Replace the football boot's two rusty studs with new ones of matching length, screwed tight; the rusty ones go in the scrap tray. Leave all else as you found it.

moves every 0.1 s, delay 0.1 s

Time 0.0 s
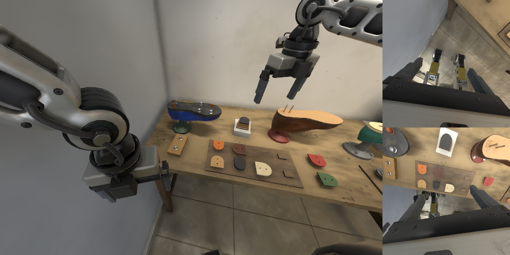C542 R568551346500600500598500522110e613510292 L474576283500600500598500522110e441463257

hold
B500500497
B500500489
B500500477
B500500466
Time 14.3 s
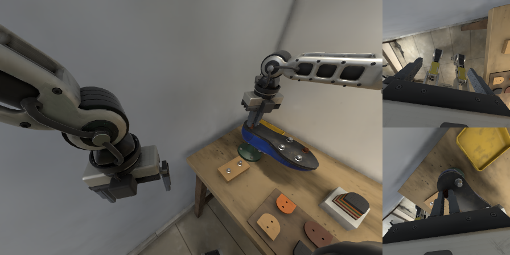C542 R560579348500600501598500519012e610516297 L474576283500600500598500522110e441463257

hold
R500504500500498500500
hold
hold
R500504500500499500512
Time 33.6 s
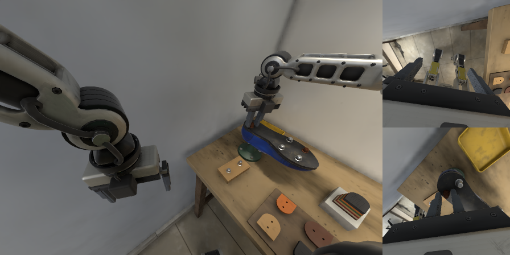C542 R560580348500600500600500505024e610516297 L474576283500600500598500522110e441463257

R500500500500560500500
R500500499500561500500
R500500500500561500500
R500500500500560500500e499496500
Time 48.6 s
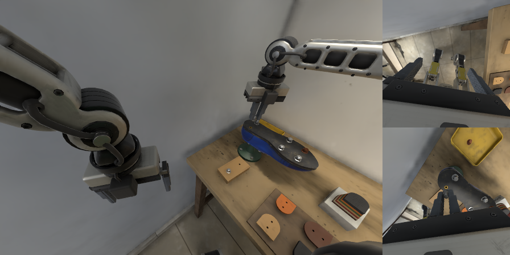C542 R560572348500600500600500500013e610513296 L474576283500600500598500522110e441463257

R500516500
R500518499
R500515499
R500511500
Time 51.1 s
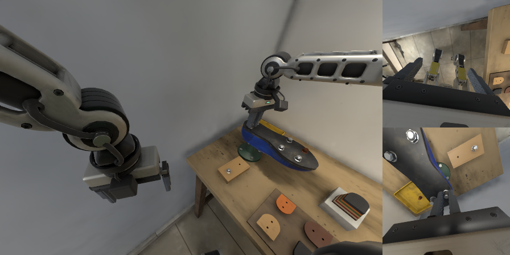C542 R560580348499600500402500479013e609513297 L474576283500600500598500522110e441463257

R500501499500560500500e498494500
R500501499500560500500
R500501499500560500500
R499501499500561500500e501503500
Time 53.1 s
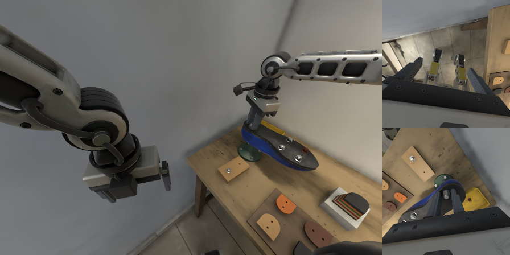C542 R560580348500600500474500597024e609512297 L474576283500600500598500522110e441463257

R500500500500440500500
R500500500500439500500
R500500500500439500500
R500500500500440500500
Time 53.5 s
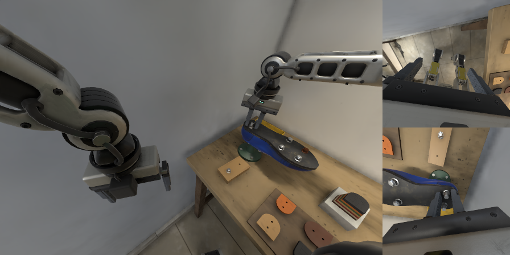C542 R560580348500600500408500540024e610513297 L474576283500600500598500522110e441463257

R500500500500440500500e500500500
R500500500500440500500
R500500500500440500500
R501500500500440500500
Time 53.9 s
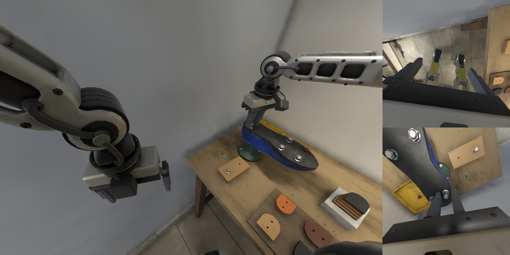C542 R560580348500600500411500454024e610514297 L474576283500600500598500522110e441463257

R500500500500439500500e500500500
R500500500500439500500
R499500500500440500500
R500500500499440500500
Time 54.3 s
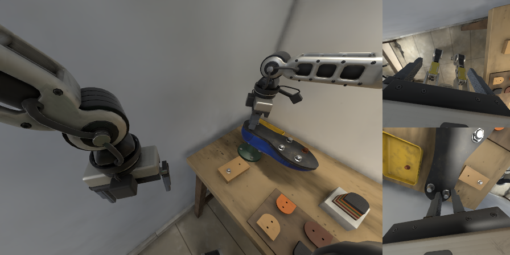C542 R560580348500600500480500402024e610515297 L474576283500600500598500522110e441463257

R500500500499439500500e500500500
R500500500500439500500
R500500500500440500500
R501501500500440500500
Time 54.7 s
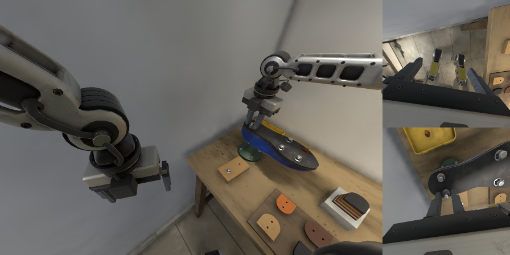C542 R560580348500600500564500423024e610516297 L474576283500600500598500522110e441463257

R500500500500440500500e500500500
R500500500499441500500
R499500500499446500500
R500500500500456500476
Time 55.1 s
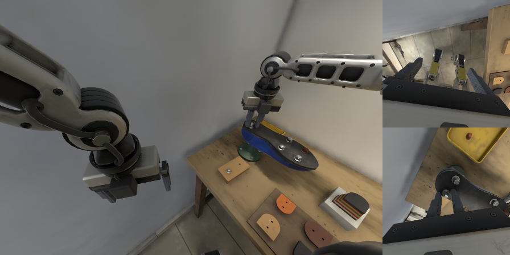C542 R560580348500600500600500499024e610517297 L474576283500600500598500522110e441463257

R500500500500474500500
hold
hold
R500500500500504500500
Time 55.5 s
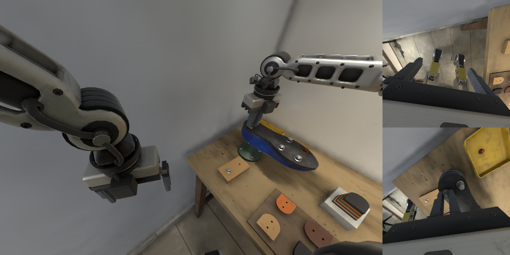C542 R560580348500600500595500531013e610517297 L474576283500600500598500522110e441463257

R500500500500524500500e500496499
R500500500500547500500
R500500500500558500500
R500500500500560500500
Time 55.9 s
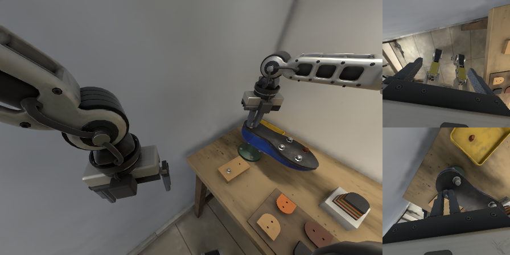C542 R560580348500600500599500486013e610516297 L474576283500600500598500522110e441463257

R500500500500561500500e500498500
R500500500500561500500
R500500500500560499500
R500500500500560499500e499496500
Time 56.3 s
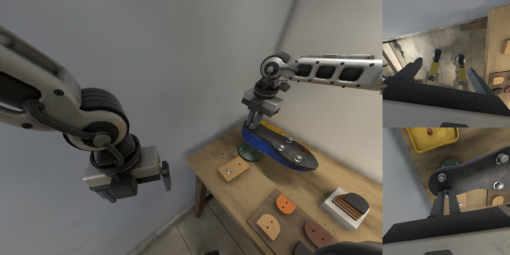C542 R560580348500600500551500414013e610516297 L474576283500600500598500522110e441463258

R500500500500561500500
R500500500501561500500
R500500500501560500500
R500500500500560500500e499496500
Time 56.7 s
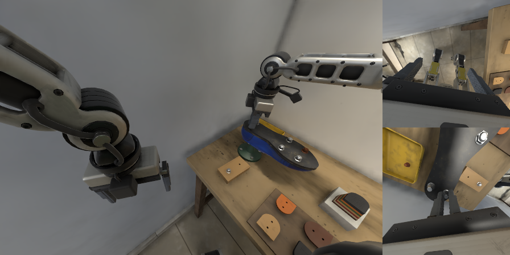C542 R560580348500600500465500406013e610515297 L474576283500600500598500522110e441463257

R500500500500561500500
R500500499500561499500
R500500499500560500500
R500500499500560500500e499496500
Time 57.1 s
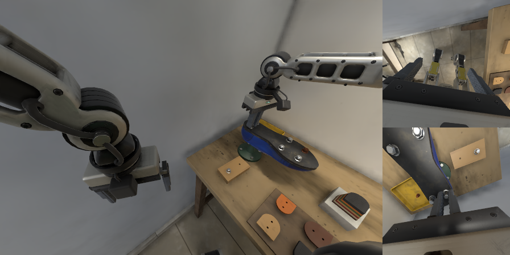C542 R560580348500600500405500469013e610514297 L474576283500600500598500522110e441463257

R500500499500560500500
R500500499500560500500
R500500499500561500500
R500500499500561500500e498496501
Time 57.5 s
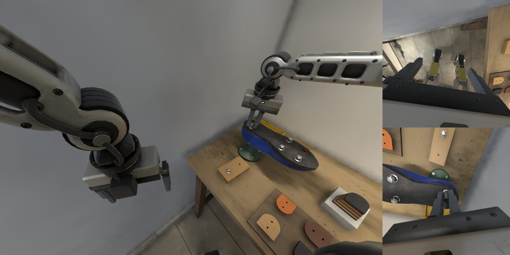C542 R560580348500600500416499554013e610514297 L474576283500600500598500522110e441463257

R500500500500560500500
R499500500500559500500
R499500500500554500500
R500500500500544500500e498497501
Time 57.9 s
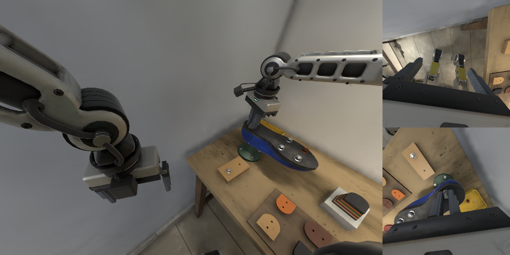C542 R560580348500600500488500599013e609513297 L474576283500600500598500522110e441463257

R500500500500526500500
hold
hold
R499500500500500500500
